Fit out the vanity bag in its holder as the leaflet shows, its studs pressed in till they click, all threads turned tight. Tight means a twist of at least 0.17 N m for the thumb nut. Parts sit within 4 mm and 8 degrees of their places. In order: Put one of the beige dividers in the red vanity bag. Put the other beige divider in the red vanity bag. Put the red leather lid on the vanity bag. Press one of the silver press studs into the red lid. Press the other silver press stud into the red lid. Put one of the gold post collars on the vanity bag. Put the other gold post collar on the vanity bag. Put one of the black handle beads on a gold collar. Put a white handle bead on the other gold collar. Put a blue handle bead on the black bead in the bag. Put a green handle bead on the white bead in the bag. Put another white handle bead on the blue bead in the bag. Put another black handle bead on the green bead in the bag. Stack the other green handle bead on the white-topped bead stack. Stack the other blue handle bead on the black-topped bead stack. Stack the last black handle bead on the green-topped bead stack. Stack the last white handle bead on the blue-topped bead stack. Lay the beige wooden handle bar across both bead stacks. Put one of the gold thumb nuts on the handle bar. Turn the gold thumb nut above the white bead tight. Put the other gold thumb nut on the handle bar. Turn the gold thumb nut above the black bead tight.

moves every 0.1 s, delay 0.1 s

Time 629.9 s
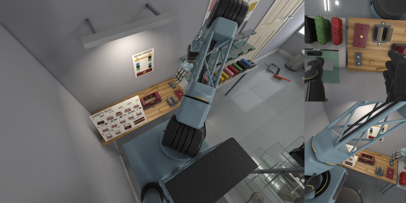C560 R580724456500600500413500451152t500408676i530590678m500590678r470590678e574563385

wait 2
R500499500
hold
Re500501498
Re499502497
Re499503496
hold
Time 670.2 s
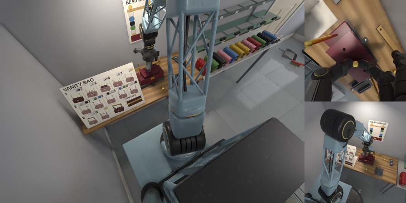C560 R497664419501600505520495598011t500483675i530598676m500517678r470594676e520512340

hold
R500504500501502501500
R499508500503503501500
R500508500
R500506500
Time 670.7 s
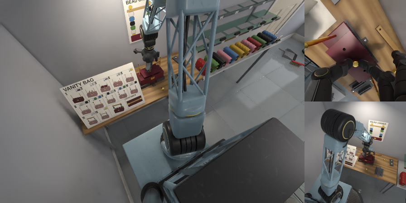C560 R497666419500600506522494597011t500483675i530598676m500517678r470594676e520512340

R500506500
R500506500
R499504499
hold
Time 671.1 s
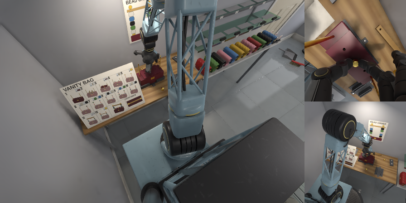C560 R497669420500600507522493597011t500483675i530598676m500517678r470594676e519513341

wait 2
R500499500t500510496m500483493
Rt500501500m500499500
R500498500t500499500m500501500
hold
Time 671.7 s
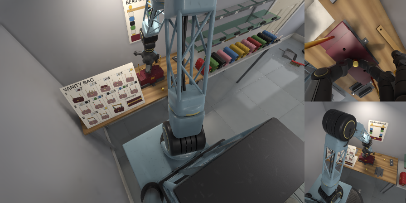C560 R497669419500600507522493597013t500482676i530598676m500518678r470594676e519513342

R500498500t500499499m500500499
R500497500t500499499i500502499m500500499r500502499
R500493500t500495499m500503499
R500491500t500495500
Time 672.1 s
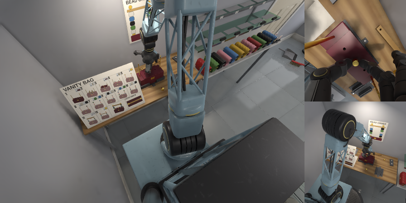C560 R497668419500600507522493597016t500480675i530598675m500519678r470594676e519513341

R500493500i500509495m500503500r500510495
Ri500515491r500515492
Rt500499501i500516490r500521487
Ri500513490r500515490
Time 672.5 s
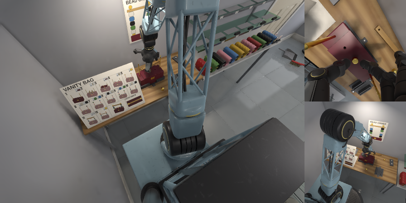C560 R497666420500600507522493597023t500476675i530609669m500522677r470606670e519512339

Ri500510492r500511492
Ri500505496r500507495
Ri500504496
Ri500505496r500504497
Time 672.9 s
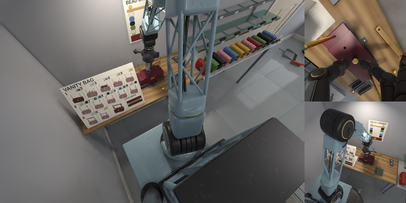C560 R497666420500600507522493597024t500475676i530618663m500522677r470619661e519512339

Rt500499500i500504496m500501501r500503497
Rt500490504m500510504
Rt500468507i500502498m500532506
Rt500447504i500502498m500552503
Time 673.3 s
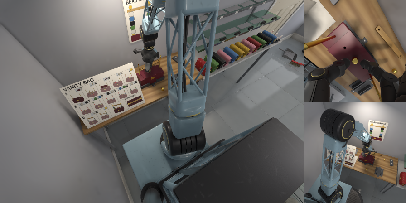C560 R497666420500600507522493597028t500474677i530622659m500525679r470623657e519512339

Rt500442497m500556497r500501500
Rm500540494
Rt500475493
Rt500488496
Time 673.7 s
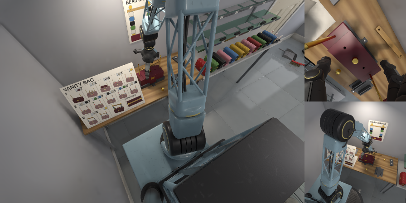C560 R497666420500600507522493597149t500414679i530624657m500586680r470626656e519512339

Rt500495498
R501499500t500500499m500499500
R503494503499496500500t500505500m500495500
R507487506499491499500t500508500m500492500
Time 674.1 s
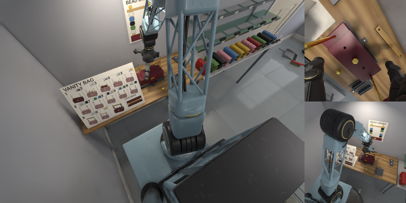C560 R497665420500600507522493597152t500409677i530624657m500589678r470625657e520512339

R513478510498485499500t500510499m500490499
R519470513497480499500t500510499m500490499
R525465516496475499500t500509499m500490499
R530464518496472498500t500507500m500490500
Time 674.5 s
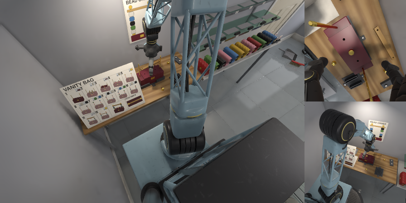C560 R503655424500600504497496600133t500420676i530624657m500576678r470625657e526510337

R530470517496474499500t500506500m500490500
R529480516496477500500t500506500m500489500
R529493518497479500500t500507499m500488500
R531504521497478500500t500508499m500488500
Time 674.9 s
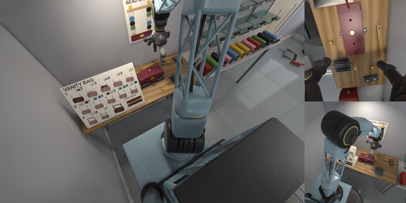C560 R514645430501600499465501594116t500427676i530624657m500566678r470625657e531510337

R533515525496476500500t500508499m500488500
R537523530496473501500t500508500m500488500
R538529533496471501500t500509500m500488495e529527541
R538530534497471502500t500509500m500488490e531531541
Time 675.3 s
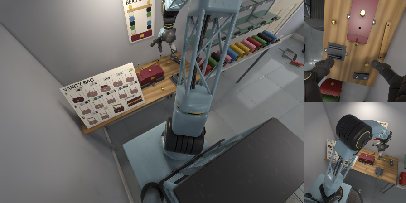C560 R530651442501600493430505571090t500436676i530624657m500549678r470625657e542520353

R537531535497471502500t500510500m500489486
R537531534497471503500t500510500m500490487
R536531534496471503500t500510499m500491492
R537531534497472503500t500510494m500490496
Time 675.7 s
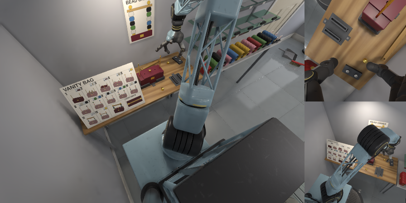C560 R546664456501599488407505535064t500447676i530624657m500534662r470625657e555535369

R533531532497474503500t500511489m500491499
R530530527498476503500t500511484m500494499
R523529522498481502500t500511487m500496500
R517527516499487502500t500510492m500498500
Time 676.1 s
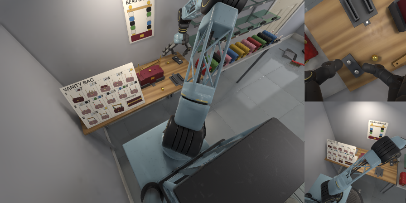C560 R558675468501599484400502502043t500459666i530624657m500525660r470625657e563548379

R509524509500493501500t500508497
R504520504501496500500t500506500
R500511501t500505501
R499504500m500499499
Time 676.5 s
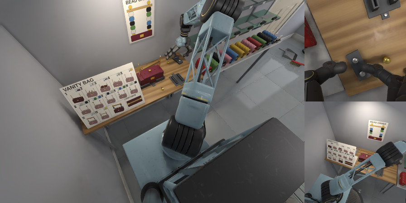C560 R563686473502598483401500488030t500470657i530624657m500524660r470625657e566559385

Rt500504499i500498502m500495498r500498501
Rt500501500i500501500m500500499r500499500
R500501500t500501499m500499499r500500499
R500508499t500501500m500503501
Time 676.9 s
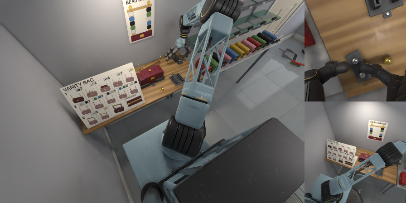C560 R563687473502599483401500488024t500473658i530624658m500521659r470623658e566559385

R500515499499501500500r500502499
R499518500r500501500
R499515500500500500500
R500508499
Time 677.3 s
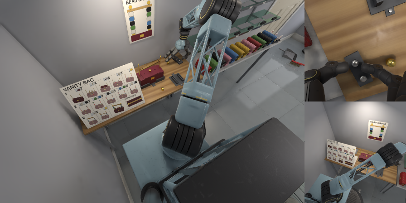C560 R563692472502598482401500489026t500474658i530625657m500523660r470626656e566562387

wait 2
R500500500
Rt500502500m500499500
Rt500505500m500495500
hold
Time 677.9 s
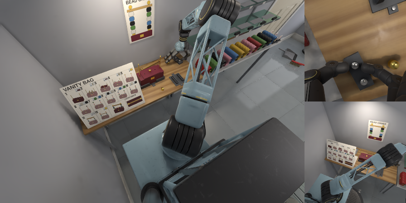C560 R563694472502598483401500489026t500474658i530625657m500524660r470625657e566562388

Rt500504500m500495500
Rt500503500m500495500
Rt500503500m500495500
Rt500503500m500495500
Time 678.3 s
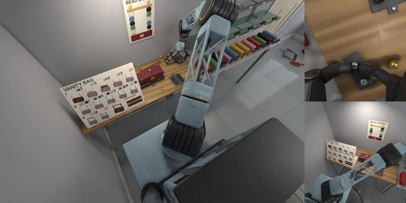C560 R563694472502598483401500489016t500479658i530625657m500518660r470625657e566562388

Rt500504500m500495500
Rt500504500m500495500
Rt500503498i500498501m500494497r500499501
Rt500509494i500495504m500484490r500496503
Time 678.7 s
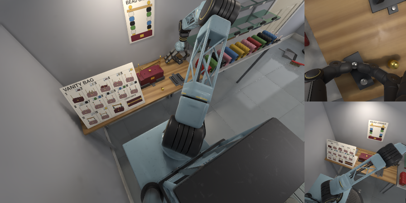C560 R563694472502598483401500489010t500481659i530625657m500514661r470625657e566562388

Rt500516489i500493506m500474482r500493506
R500499500t500518488i500492506m500472480r500493506
R500494500t500519488i500492506m500470479r500492506
R499487500t500520487i500492506r500492506
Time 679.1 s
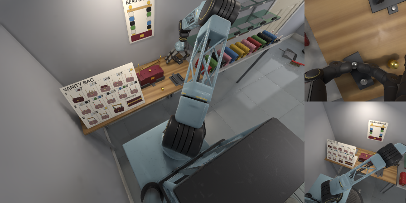C560 R563693472502598483401500489010t500481659i530617663m500514660r470618663e566562387

R498485499i500492505r500492506
R497487498i500492505m500471480r500492505
R495490497i500492505r500492505
R490488495499501500500i500492505r500495503
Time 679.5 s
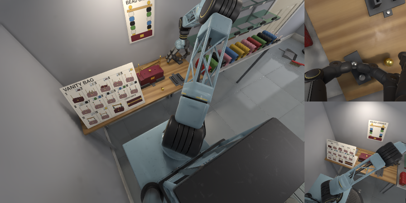C560 R562688472502598483401500489009t500481660i530607669m500513660r470608670e566558385

R479484490499502500500i500492505r500494503
R467482484500503500500i500492504r500495503
R456481478500503499500
R448481473499504499500i500496502r500496502e479473485
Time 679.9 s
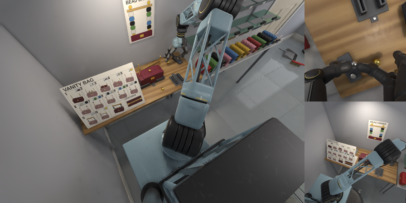C560 R552682467501598483400500492009t500481660i530598675m500513660r470601674e559550381

R444482472499504500500
R444482471499505500500
R444483471499505500500
R443484471499504500500t500521485i500499500r500498501
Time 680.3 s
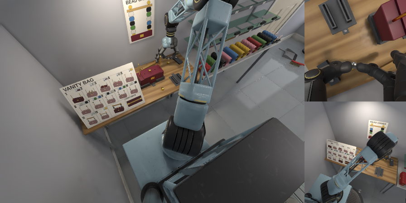C560 R531675456502598482400501497009t500481660i530596676m500513660r470598675e552541376

R444484470499504500500
R445484470499505500500
R447486469499507500500
R452488469499508500500
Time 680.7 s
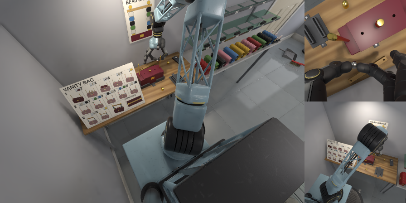C560 R505667442501598481400502505009t500481660i530594676m500513660r470597676e538531368

R462489468500510500500
R473491466501512500500
R483492461501515501500
R488494459501516502500
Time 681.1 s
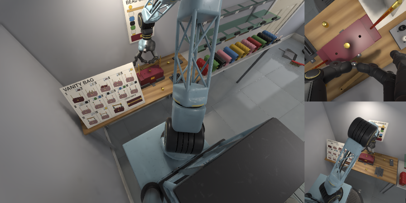C560 R490664428499598482402502521009t500481660i530595676m500513660r470596676e532522358

R493500465500514502500
R496507475500510501500m500472481
R498513487499506501500
R499514494
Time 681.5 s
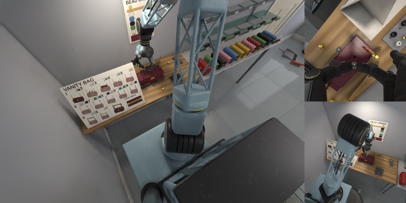C560 R487664416494599484407501538009t500481660i530595676m500513660r470596676e531518351

R500510498
R500504500500500500500
hold
hold
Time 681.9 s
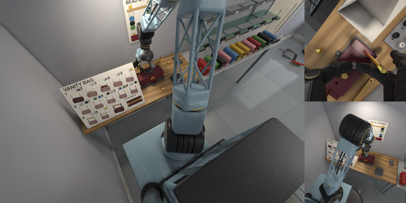C560 R487668414493598484408500540009t500481660i530595676m500513660r470596676e531519353

R499503501
R498506501501500501500
R499507501
R500506500
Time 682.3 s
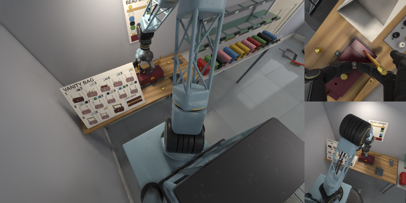C560 R487669414493598484408500540009t500481660i530595676m500513660r470596676e531519354

R500505500
R500505500
R500503500
R500502500
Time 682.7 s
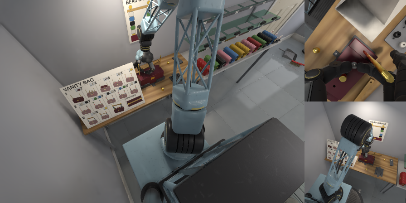C560 R487672415492598484408499540009t500481660i530595676m500513660r470596676e531520355

hold
hold
R500502500
R500504500
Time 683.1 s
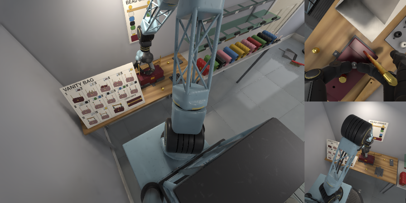C560 R487672415492598484408499540009t500481660i530595676m500513660r470596676e531521355

R500505500
R500506500
R500508500
R500510500
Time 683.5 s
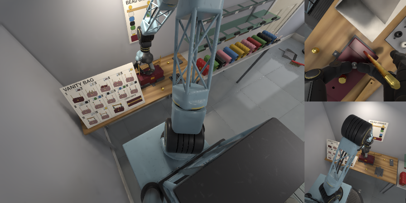C560 R486673415493599485408499540010t500481659i530595676m500514660r470596676e531521356

R500512500t500519487m500470479
R500514500
R500515500
R500516500
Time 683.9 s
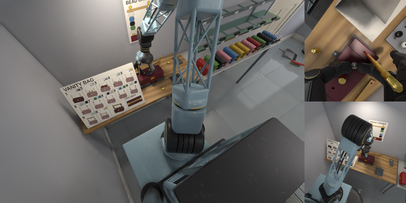C560 R486673415493599485408499540010t500481658i530595676m500514659r470596676e530521357

Rt500520490m500471482
hold
hold
R500505500t500510496m500484493
R500497500t500499500m500499500
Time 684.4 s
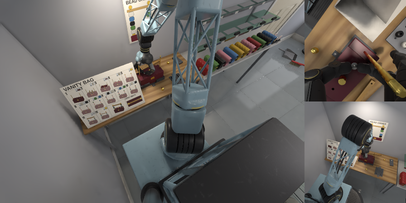C560 R486673415493599485408499540011t500480657i530595676m500514659r470596676e530521357

R500496500
R500496500t500499499m500501499
Rt500499499m500502500
R500498500t500497500i500509496m500505501r500508496
